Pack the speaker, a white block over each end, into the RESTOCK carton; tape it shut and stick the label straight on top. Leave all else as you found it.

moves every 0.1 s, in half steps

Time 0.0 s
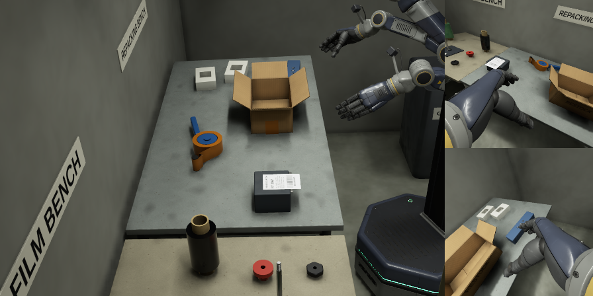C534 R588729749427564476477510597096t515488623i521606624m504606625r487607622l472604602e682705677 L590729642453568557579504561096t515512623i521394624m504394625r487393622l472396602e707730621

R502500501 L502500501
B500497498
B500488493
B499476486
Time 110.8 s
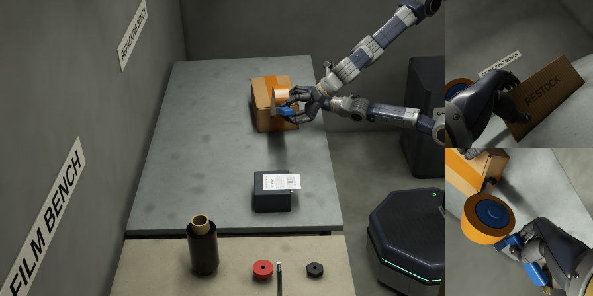C534 R535732642401511494510599511013t523534623i519566626m505558626r488554620l473554609e616713705 L553760702426556537551583475076t515499624i521408625m504408625r487407621l473405607e671758637

R503494500527496500500
R503494500527496497500t485528486i503472489
R503494500527494497500
R503496502520496499500i505471488r500499500 Lm500505500
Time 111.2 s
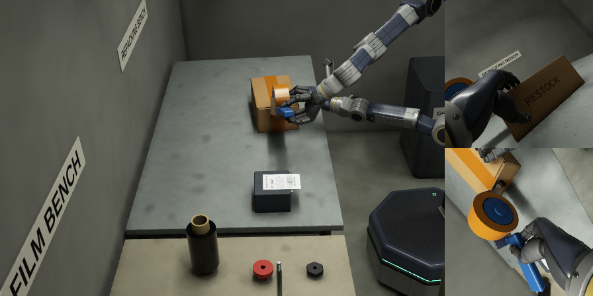C534 R535731641401514492511595529012t524535622i515566626m504558626r488553620l473554609e617708700 L553760702426556537551583475076t515499624i521408626m504408625r487407621l473405607e671758637

R503496502510498500500
Ri505473490 Li500506500
Rt482528486i502474490m500491495r500499500
R500498507
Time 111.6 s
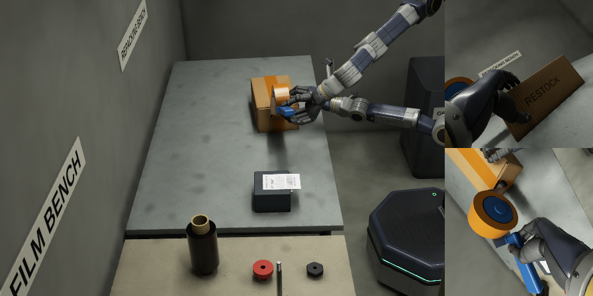C534 R535731641401514492511594531011t528535622i520567627m505556625r488552620l473554609e617708700 L553760702426557537551582475076t515499624i521407625m504407625r487407621l473405607e671758637

R501506508t481528486i500475490m500493496
R504518505507500500500
R505530503i502474490m501492496r500499500 Lm499506500
R504536505
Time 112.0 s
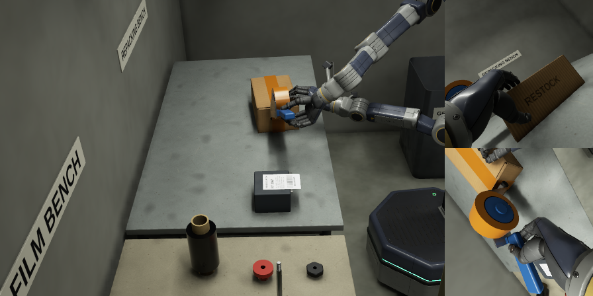C534 R535735641401514492511594533011t527536622i517567626m504557625r488551620l473554609e618709699 L553760702426557537551582475076t515499624i521408625m504407625r487407621l473405607e671758637

R501518513496500499500
R501486523483500500500
R501468533474500499500
R501466537474500499500
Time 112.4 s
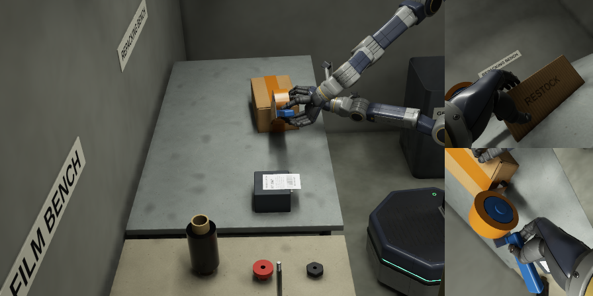C534 R535734644402514490512597520011t527536622i518567626m505557625r488551620l473554609e616714707 L553760702426557537551582475076t515499624i521408625m504407625r487407621l473405607e671758637

R501468537474502499500 Li499507501
R500472534476502500500
R499474533477500501500 Lm500506501
R499472533478500499500
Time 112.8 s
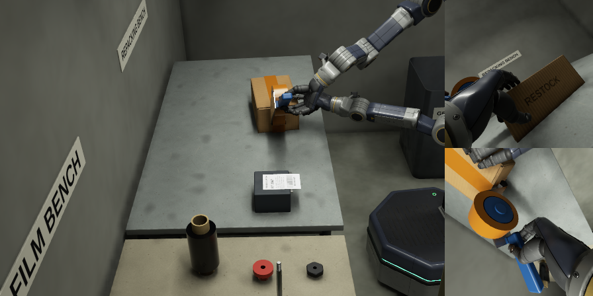C534 R535728651402512488513599500011t527536622i518567626m505557625r488551620l473554609e614721717 L553760702426556537551583475076t515499624i521408625m504407625r487407621l473405607e671758637

R501470537477500498500
R499470543474500499500 Lm500506500
R500480534480500501500
R500490517
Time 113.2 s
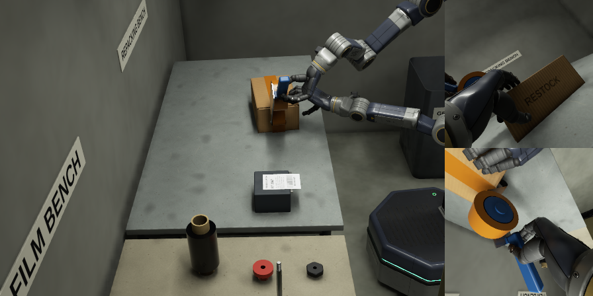C534 R534723658402511485514597482011t527536622i518567626m505557625r488551620l473554609e615726725 L553760702426556537551583475076t515499624i521408626m504408626r487407621l473405607e671758637

hold
Li500506500m500506499
L502498501500500500500
hold
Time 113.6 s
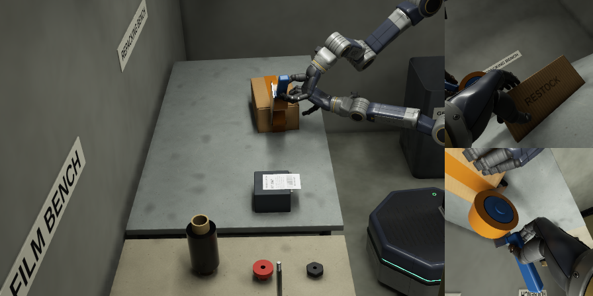C534 R534723659402511485514597480011t527536622i518567626m505557625r488551620l473554609e615726725 L553760702426556537550583475075t515499624i521409625m504409625r487407621l473405607e671758637

R503496502504500501500
R504496501t482526487i502472489r500499500 Lm500503500
Li500503500
Ri501473490 L502498501500500500500m500502500
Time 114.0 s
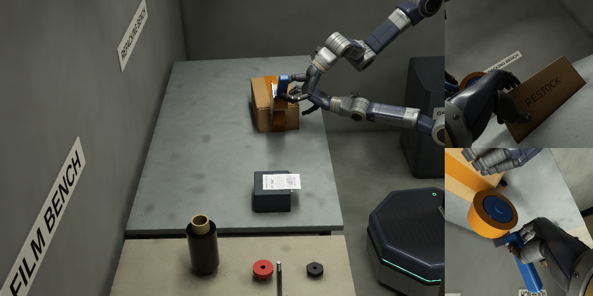C534 R534723659402511485514597479011t530535622i522567627m505555625r488550620l473554609e615726725 L553759702426556537550583476074t515499624i521410625m504410625r487407621l473405607e671758637

Rt480527487i498474491m500494497 Li500502500
Li500501501m500501500
hold
Ri500473490m500493497r500501500 Li500500501m501500500
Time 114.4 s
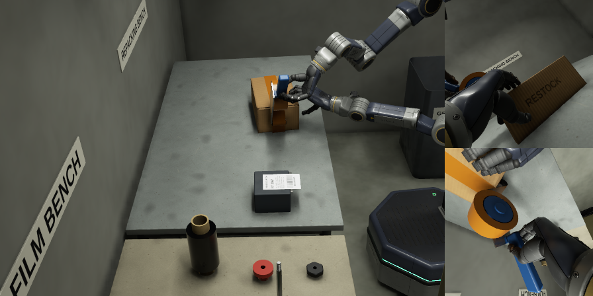C534 R534723659402511485514597479011t529536622i520567627m505555625r488550620l473554609e615726725 L553759702426556537550583476074t515499624i521410626m504410625r487407621l473405607e671758637

Ri500472489 Lm500499500
Li500499499m500499500
Ri501469487r500499500 Lm500499500
R503496500502500501500t482526487i502468487m501492496 Lt500504500i499495499m500495500r500496500l500497499
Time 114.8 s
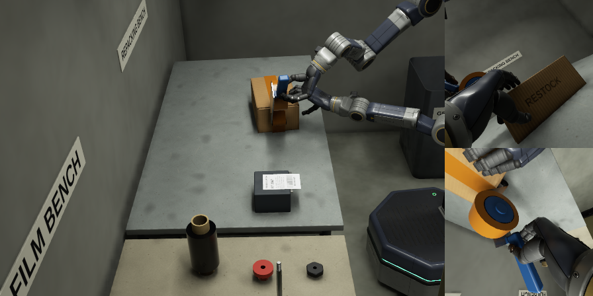C534 R534723659402511486513597480010t527536622i517567626m504556625r488550620l473554609e615726725 L553759702426556537550583476075t515499624i521409625m504409625r487407622l473405607e671758637

R503494492493504500500 L503506500498500499500i499494500m500494500
R505492486486506500500i502471488r500501500 L503512500498500496500i500495500
R504490483483506500500i500473490r500501501 L503508500i501499500
R504488483483506500500
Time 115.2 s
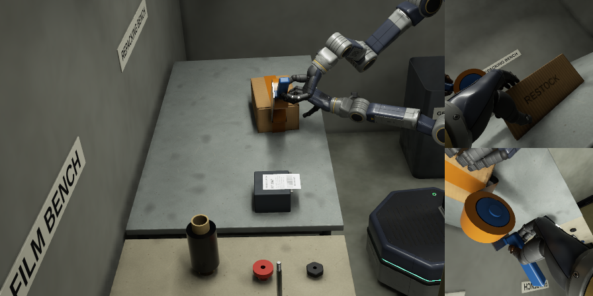C534 R534722656401509488513594468013t525534622i520566626m504558626r488551621l473554609e615727724 L553761701427557537551582475086t515503624i521402625m504402625r487403622l473404606e671758637

R503482482484506498500t483528487i498472489
R504474481481506499500i500470487m501488494r500501500 Lm500502500
R502470480481504499500 Li500502501m500502501
R504464483481502499500t485529486i499472488r500499499 L502500501i500503501
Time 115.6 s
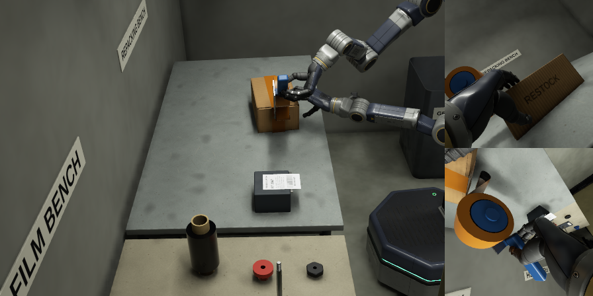C534 R535717652401509491513588454014t522532623i522564626m505558626r487553621l473554609e615726721 L553761701427557537551582475086t515503624i521402625m504402625r487403622l473404606e671758637

R503446495478502499500i498474489m500489495r501496498 L502490501m499503501
R501426508477502501500 L502476501
R500416517477502501500i502471488m501488495 L502454501
R503418517479502502500i497476490 L503442502i500499499m500499499
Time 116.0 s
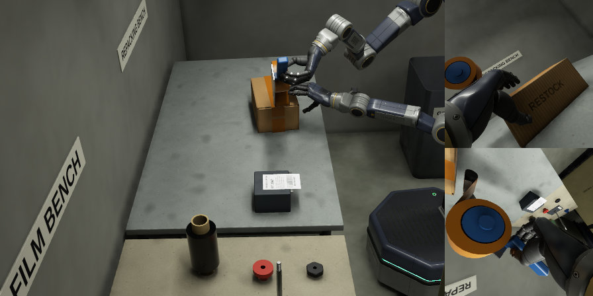C534 R534701653401508491512578438015t518529624i522561625m505558626r488555622l473554609e613723721 L553754701427558537552582475083t515503624i521405626m503405626r487403622l473404606e672758639

R503432510487502501500t489533485i497480492m500489495r501494497 L503450502
R503440502i499478491 L502462501i500499500
R503434500i501476490 L501464498
R503426500 L503460500
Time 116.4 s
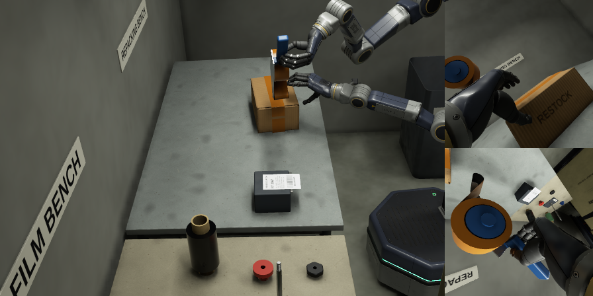C534 R534687654401507491511575435015t518529624i524562626m504558626r488554621l473554609e610716719 L553746701427558537552582475084t515503624i521404626m504404625r487403622l473404606e671758642

R504420501 L503458502
R504420501i495483493m501489495l498501500 L503458502
R503426502i494488495 L502460501
R503440500 L503468502
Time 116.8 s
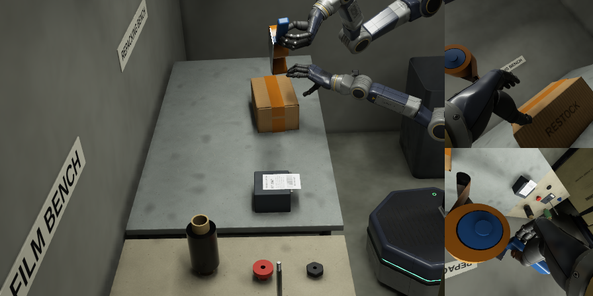C534 R534671654401507491511575435016t515528624i523560625m505557626r488555621l471555609e607703716 L553737702427558537552582475084t515503624i521404626m504404625r487403622l473404606e670757645

R503466500i496483492m500490495l502499500 L502482501
Ri497480491 L503492500
R503496502
Ri500478491m501489495
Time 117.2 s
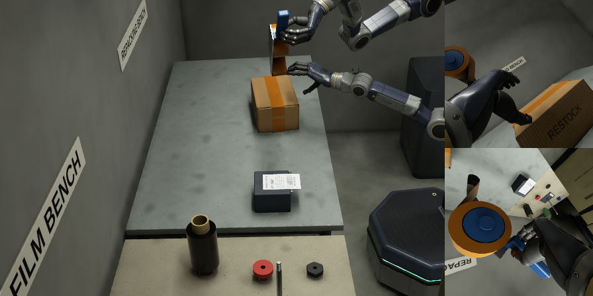C534 R534669654401507491512575435016t515529624i520562625m504558626r488554621l473554609e606700715 L553736701427558537552582475084t515503624i521404626m504404625r487403622l473404606e669757645

hold
hold
Ri497480492 L502500504
hold
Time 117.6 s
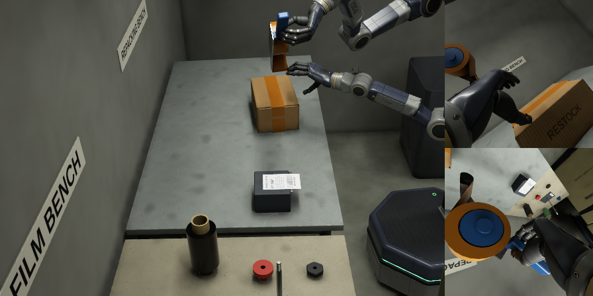C534 R535669654401507491511575435016t515529624i524561625m504558626r488555621l473554609e606700715 L553736702427558537552582475084t515503624i521404626m504404625r487403622l473404606e669757645

L502498504
hold
hold
hold
B503502504
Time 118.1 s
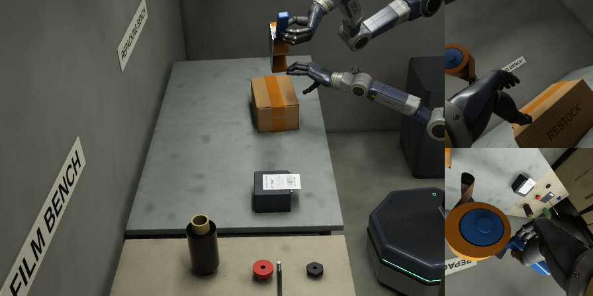C534 R535669654401507491511575435016t515529624i524561626m504558626r488555621l473554609e606700715 L553736702427558537552582475084t515503624i521404626m504404625r487403622l473404606e669757645

Ri497480491r501493496 B510507516
B520514531
B529522545
B536528556
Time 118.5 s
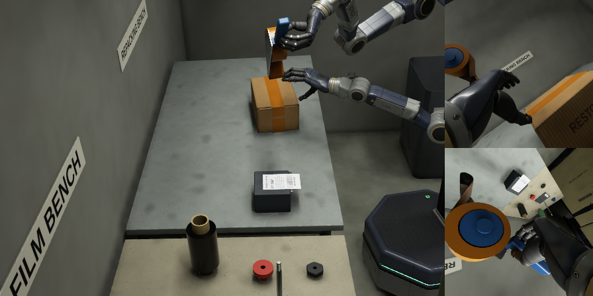C534 R531668636402507483517575436016t515529624i524561625m504558626r488555621l473554609e597700701 L546736685424558530554582479084t515503624i521404626m504404625r487403622l473404606e665757637

B541532565
B543534570
B543534571
B542533568
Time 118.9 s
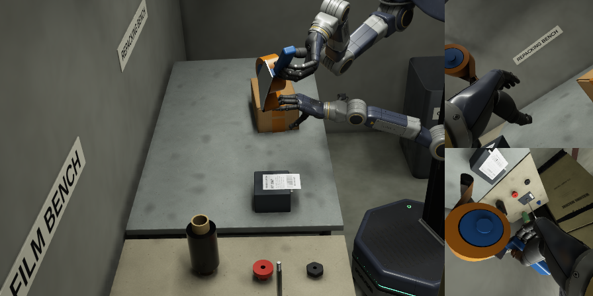C534 R529669585407507463530575441016t515529624i524561625m504558626r488555621l473554609e580700664 L533736636420558514557582491084t515503624i521404626m504404625r487403622l473404606e661757615

B539530562
B533525553
B525519541
B516512526
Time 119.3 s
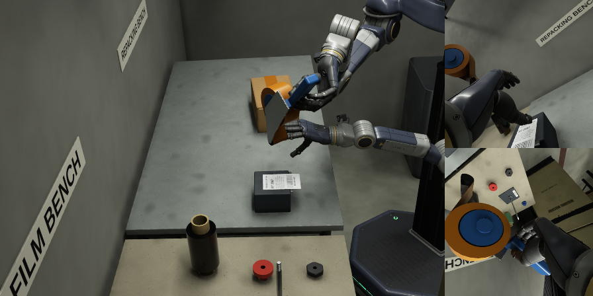C534 R535669548414508449538575447016t515529624i524561625m504558626r488555621l473554609e573700633 L531736600418558502558582500084t515503624i521404626m504404625r487403622l473404606e660757598

Rt492533485i496479491 B507505511
hold
hold
Ri500477490r501495498
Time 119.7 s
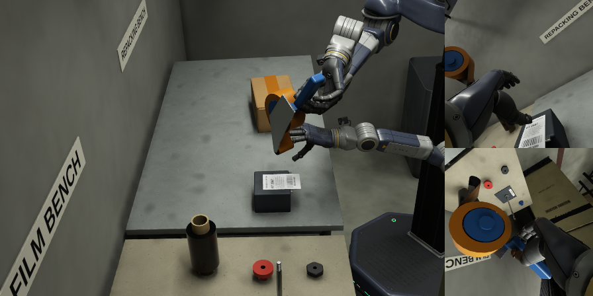C534 R537668543416507447540575447016t515529624i519562625m504558626r488554620l473554609e572700629 L532736594418557499557582501084t515503624i521404626m504404625r487403622l473404606e660757596

L500500497500500500500
hold
hold
L503498502
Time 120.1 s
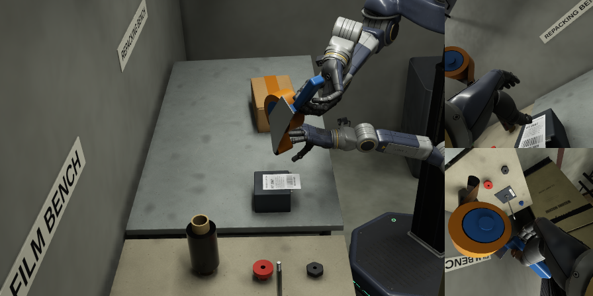C534 R537669541416507446540575448016t515529624i520562625m504558626r488554620l473554609e572700629 L531736593418558499558582501084t515503624i521404626m504404625r487403622l473404606e660757596

hold
hold
R481490513498506499500 L505478493500498500500
R457486526497514498500 L509458484500496500500
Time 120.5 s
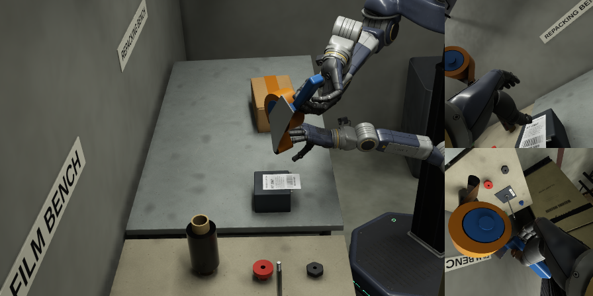C534 R535668543415507448539575446016t516529624i520562625m504558626r488554620l473554609e572700629 L532734592418558499558582501084t515503624i521404626m504404625r487403622l473404606e660757596

R436496538493520495500 L511456478500496497500
R427512544493524493500 L512464472500494497500
R418522550491526491500 L514466466500492497500
R417524552490528493500 L515466464500492497500
